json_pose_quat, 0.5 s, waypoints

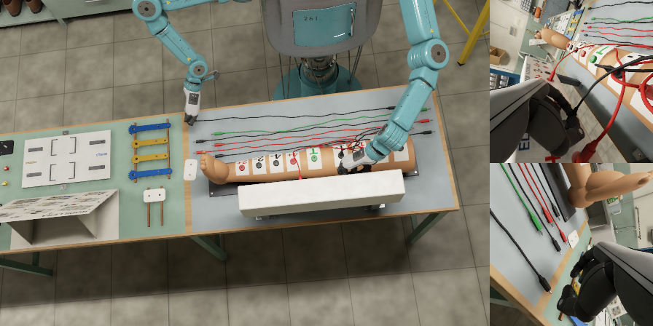R 265 -524 60, -2 -45 -89, 100 -6 0, 8, tips 17 30 106, 18 63 108, 6 43 74. L 616 32 194, 39 -1 -92, 4 100 0, 0, tips 21 -38 105, 19 -58 108, 7 -45 63. Base. Camera 1070 -141 1808, -32 -10 -94, 8 99 -13
{"right": {"position": [0.265, -0.524, 0.060], "rotation": [0.161, 0.707, 0.667, -0.168], "gripper": 0.008, "thumb": [0.017, 0.030, 0.106], "index": [0.018, 0.063, 0.108], "middle": [0.006, 0.043, 0.074]}, "left": {"position": [0.616, 0.032, 0.194], "rotation": [0.200, 0.021, 0.980, -0.003], "gripper": 0.000, "thumb": [0.021, -0.038, 0.105], "index": [0.019, -0.058, 0.108], "middle": [0.007, -0.045, 0.063]}, "base": [0.000, 0.000, 0.000]}

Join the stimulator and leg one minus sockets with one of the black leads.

{"right": {"position": [0.267, -0.524, 0.060], "rotation": [0.160, 0.707, 0.667, -0.169], "thumb": [0.018, 0.030, 0.106], "index": [0.018, 0.064, 0.108], "middle": [0.006, 0.044, 0.074]}, "left": {"position": [0.618, 0.034, 0.194], "rotation": [0.203, 0.016, 0.979, -0.002], "thumb": [0.021, -0.037, 0.105], "index": [0.019, -0.059, 0.108]}}
